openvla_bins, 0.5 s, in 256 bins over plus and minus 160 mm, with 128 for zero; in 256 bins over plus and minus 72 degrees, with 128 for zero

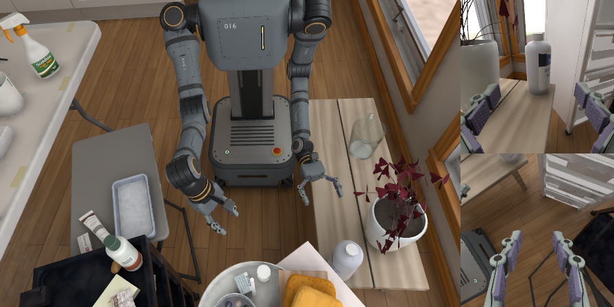R -10 186 874, 43 63 65, -56 75 -35, 48. L 317 158 1056, 20 80 -57, -98 21 -4, 106. Camera 1107, -9 -58 -81

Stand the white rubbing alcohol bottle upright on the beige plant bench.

done
